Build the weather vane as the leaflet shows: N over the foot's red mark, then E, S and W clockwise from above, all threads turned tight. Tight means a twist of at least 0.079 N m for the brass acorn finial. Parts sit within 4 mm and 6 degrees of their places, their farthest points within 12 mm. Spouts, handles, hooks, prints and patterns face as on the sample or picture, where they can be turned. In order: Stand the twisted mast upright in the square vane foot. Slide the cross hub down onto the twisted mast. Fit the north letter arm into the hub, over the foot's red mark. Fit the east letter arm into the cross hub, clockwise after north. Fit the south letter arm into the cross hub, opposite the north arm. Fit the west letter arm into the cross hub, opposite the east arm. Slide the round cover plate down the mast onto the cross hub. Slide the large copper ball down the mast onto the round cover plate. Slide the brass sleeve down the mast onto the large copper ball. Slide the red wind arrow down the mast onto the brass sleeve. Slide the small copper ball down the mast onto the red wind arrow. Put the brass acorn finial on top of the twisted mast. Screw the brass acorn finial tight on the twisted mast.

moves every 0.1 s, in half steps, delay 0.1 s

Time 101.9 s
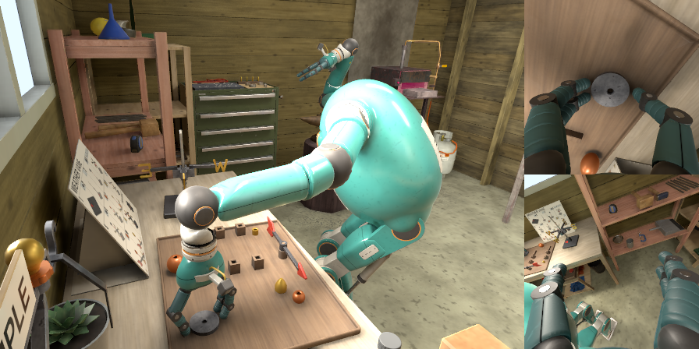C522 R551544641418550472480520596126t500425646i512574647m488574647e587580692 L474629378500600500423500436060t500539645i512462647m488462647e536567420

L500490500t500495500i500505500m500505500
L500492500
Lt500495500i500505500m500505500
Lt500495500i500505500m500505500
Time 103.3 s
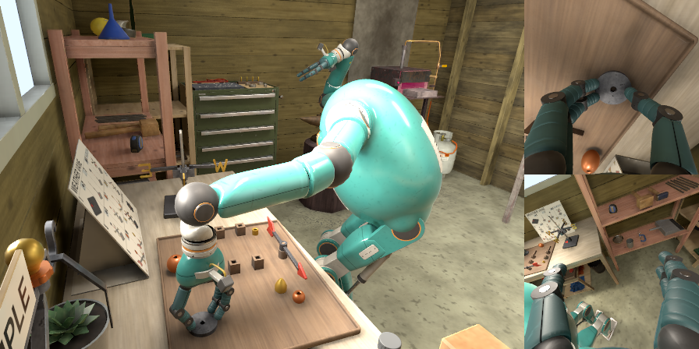C522 R551544641418550472480520596126t500425646i512574647m488574647e587580692 L474627378500600500423500436035t500527646i512475647m488475647e536566420

L500482500t500471488i500522493m500522492
L498464502
L493446509497502506500
L486434520493506513500
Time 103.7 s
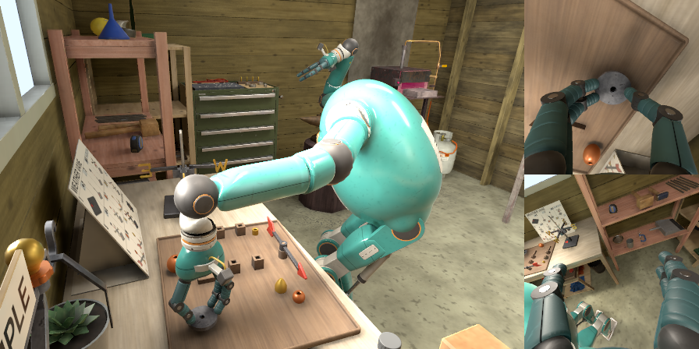C522 R551544641418550472480520596126t500425646i512574647m488574647e587580692 L473620379498600499423498436035t500527646i512475647m488475647e538562419

L472426539490510519500
L458422561484514524500
L450424576482518524500e531506493
L447428586482522524500e516506496
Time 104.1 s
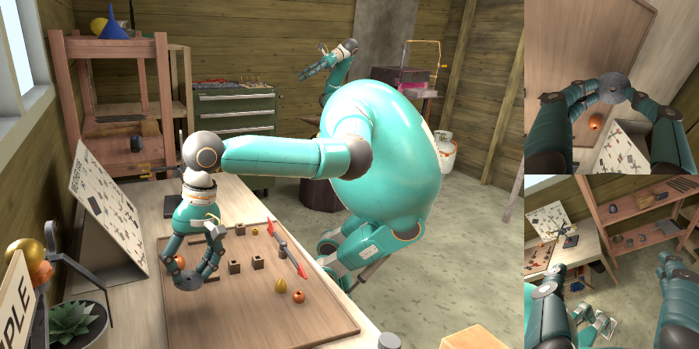C522 R551544641418550472480520596126t500425646i512574647m488574647e587580692 L465604391481598489419478446035t500527646i512475647m488475647e547561417

L446434592484522520500
L448436598484522518500
L451438604483522514500
L455442605485524510500
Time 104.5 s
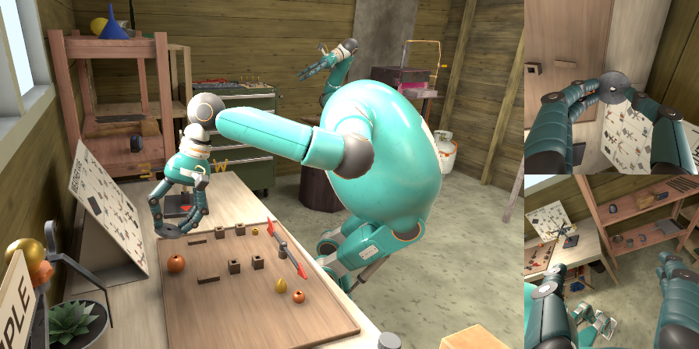C522 R551544641418550472480520596126t500425646i512574647m488574647e588580692 L453590412466592481415461464035t500527646i512475647m488475647e544558418

L459444607487524505500
L466446610488524503500
L470446614490524499500
L476448615489524495500
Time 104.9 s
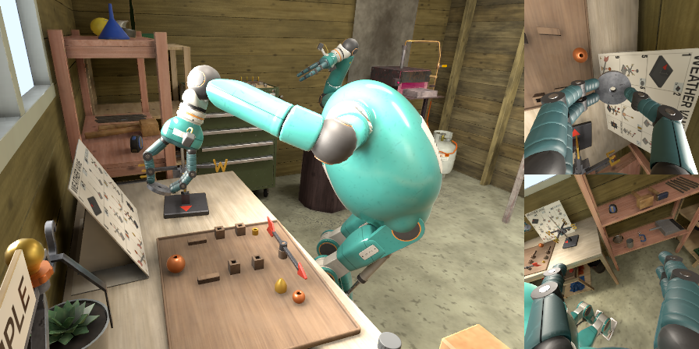C522 R551544641418550472480520596126t500425646i512574647m488574647e588580692 L445578436460589479411457484035t500527646i512475647m488475647e534551422

L480448617491524493500
L486450616493524489500
L495452617497524486500
L501454619500524482500
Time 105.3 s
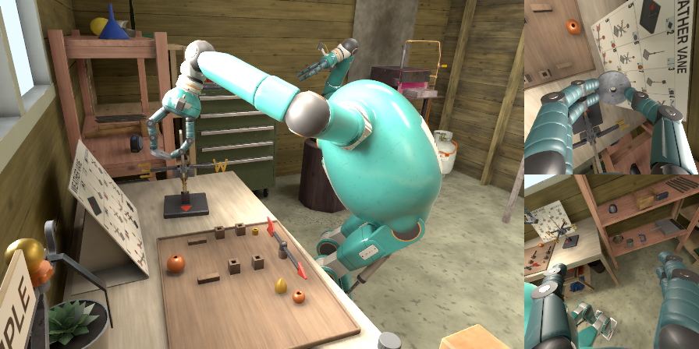C522 R551544641418550472480520596126t500425646i512574647m488574647e588580692 L443567462464591481407463503035t500527646i512475647m488475647e521538433

L505456618502524478500
L509458620503524475500
L514462615507524473500e456454575
L520464609511522471500e460464575
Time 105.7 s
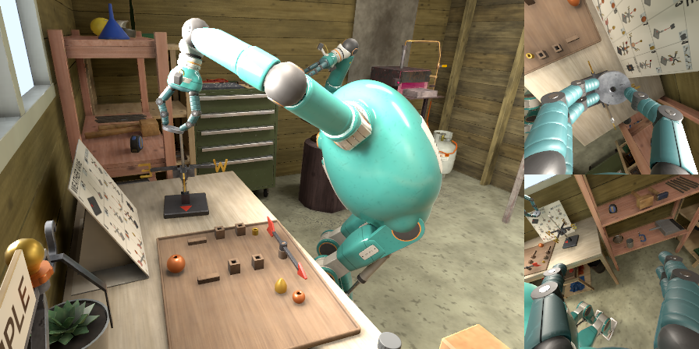C522 R551544641418550472480520596126t500425646i512574647m488574647e587580692 L445558488478597488404481520035t500527646i512475647m488475647e511526449

L520474594513520470500
L516482575511516475500
L511494547510510481500
L507504523507506487500
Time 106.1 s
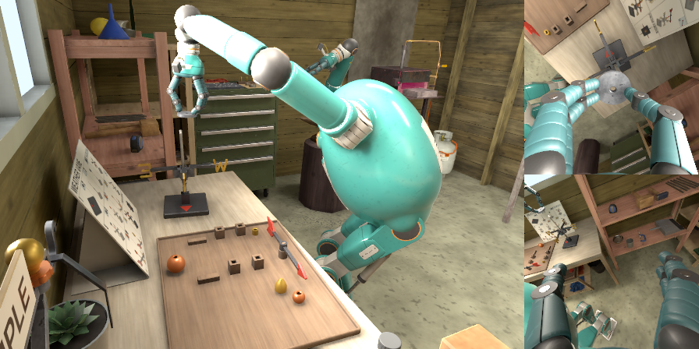C522 R551544641418550472480520596126t500425646i512574647m488574647e587580692 L449554505497600498405497530035t500527646i512475647m488475647e505522461

L503506508503502494500
L500502502
hold
hold
L496504496
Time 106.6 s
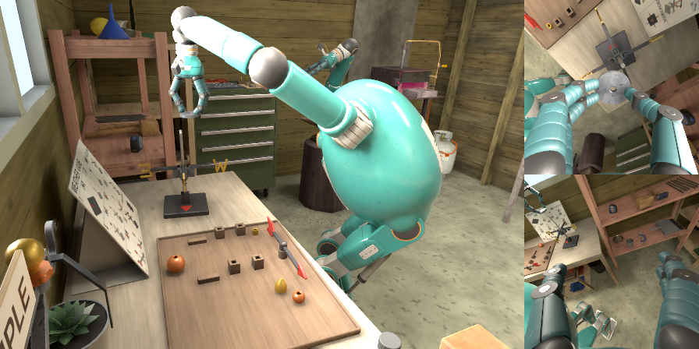C522 R551544641418550472480520596126t500425646i512574647m488574647e587580692 L449555506500600499405500531035t500527646i512475647m488475647e504522462

L489508491
L482516484
L476524480
L476526482
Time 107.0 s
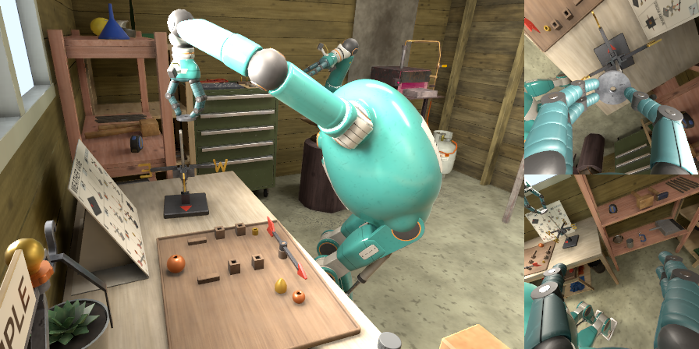C522 R551544641418550472480520596126t500425646i512574647m488574647e587580692 L446559503500600500405500531035t500527646i512475647m488475647e504523462

L482524486
L489520491
L496514496
hold
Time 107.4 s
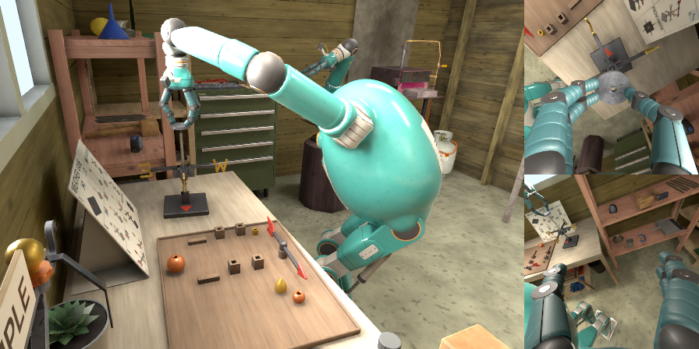C522 R551544641418550472480520596126t500425646i512574647m488574647e587580692 L443563501500600499405500531035t500527646i512475647m488475647e503525461

hold
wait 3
L500502500
L500508500
L500510500
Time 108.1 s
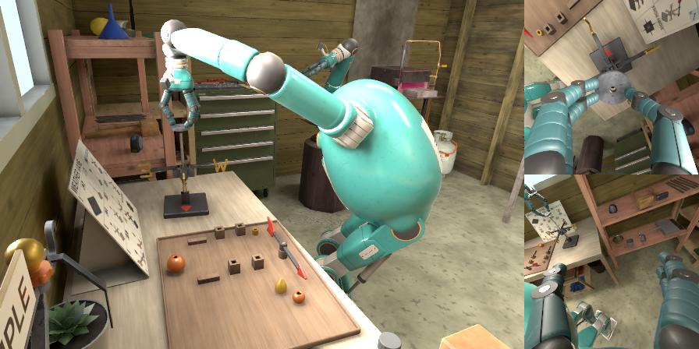C522 R551544641418550472480520596126t500425646i512574647m488574647e587580692 L443564501499600500405500531035t500527646i512475647m488475647e503525461

L502508500
L502508500
L500508500
hold
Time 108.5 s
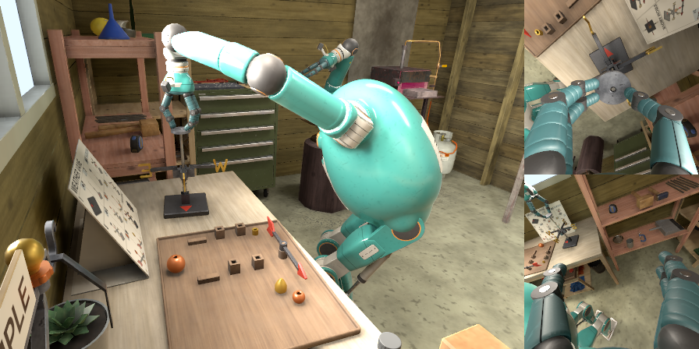C522 R551544641418550472480520596126t500425646i512574647m488574647e587580692 L443566501500600500405500531035t500527646i512475647m488475647e503526460

hold
L500500500
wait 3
L500506500
L500516500502500500500
L502530500504500500500e498518484
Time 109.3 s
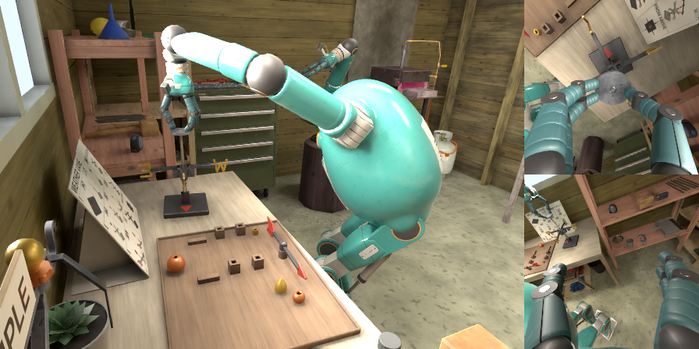C522 R551544641418550472480520596126t500425646i512574647m488574647e587580692 L443568501499600500405500531035t500527646i512475647m488475647e503526460

L500542498506500499500
L500550496512500497500
L500550498515500494500
L500546498514500497500
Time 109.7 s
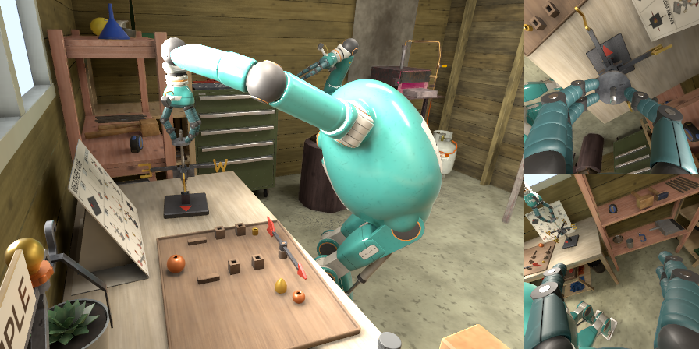C522 R551544641418550472480520596126t500425646i512574647m488574647e587580692 L443577501501600507405499531035t500527646i512475647m488475647e503531455

L500542498508500497500
L500538498504500500500
L500534500502500500500
L500524500
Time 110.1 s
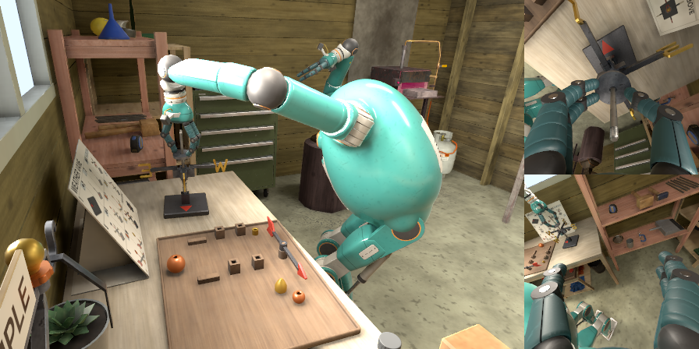C522 R551544641418550472480520596126t500425646i512574647m488574647e587580692 L443587501503599512405499531035t500527646i512475647m488475647e504533453

L500514500
hold
L500500500
hold
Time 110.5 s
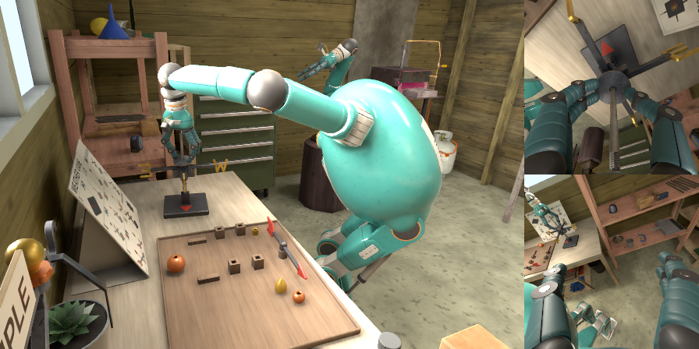C522 R551544641418550472480520596126t500425646i512574647m488574647e587580692 L443590501503599512405499531035t500527646i512475647m488475647e504534453

hold
L500500500
L500504500
L500508500
L500510500
L500510500
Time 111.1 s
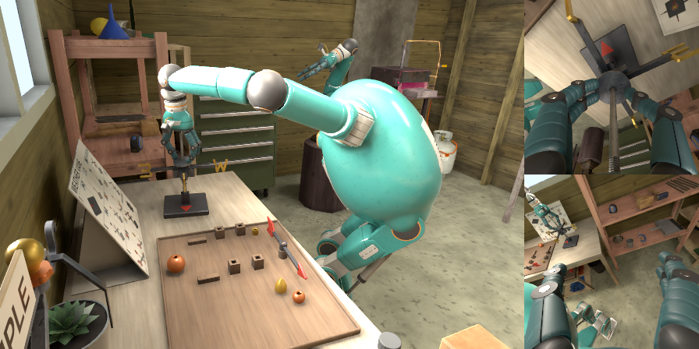C522 R551544641418550472480520596126t500425646i512574647m488574647e587580692 L443591501503599512405499531035t500527646i512475647m488475647e504534453

L500508500
L500506500
hold
hold
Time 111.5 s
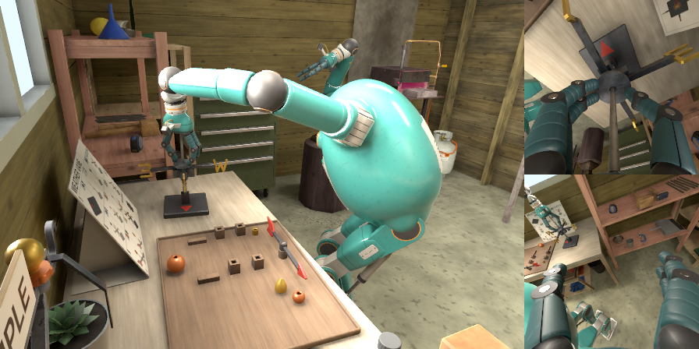C522 R551544641418550472480520596126t500425646i512574647m488574647e587580692 L443592501503599512405499531035t500527646i512475647m488475647e504534453

hold
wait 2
Lt500472488i500521492
L500502500500502500500t500478492i500516495m500516495
Lt500493497i500504498m500504498
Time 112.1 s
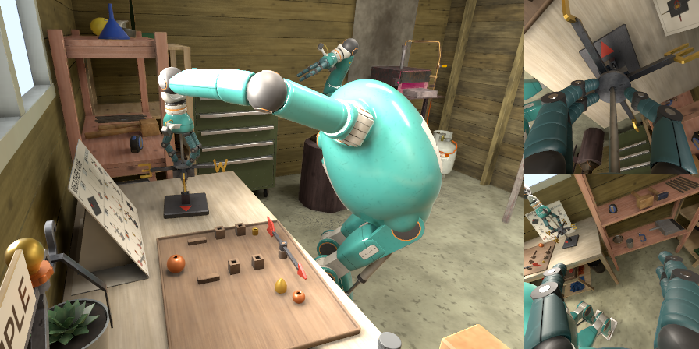C522 R551544641418550472480520596126t500425646i512574647m488574647e587580692 L443593501503599512405500531035t500527646i512475647m488475647e503534453

L500502500500500500500t500505499i500494499m500495499
Lt500507500i500493500m500493500
Lt500508501i500492501m500492500
Lt500505500m500495500
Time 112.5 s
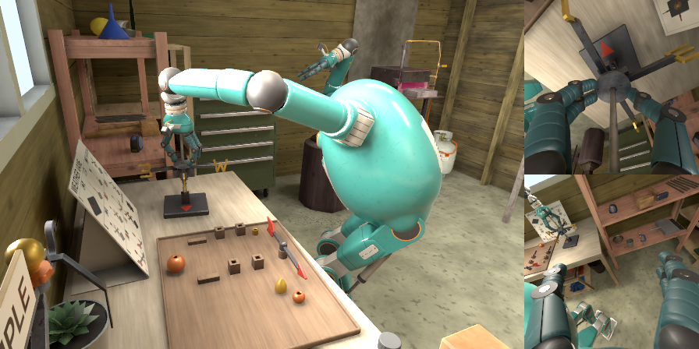C522 R551544641418550472480520596126t500425646i512574647m488574647e587580692 L443593501503599512405500531046t500532645i512469647m488469647e503534453

Lt500501500i500498500m500498500
hold
Li500501500
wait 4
L500502502
hold
hold
L497488488t500501500i500499500m500499500
L491470475498500500500
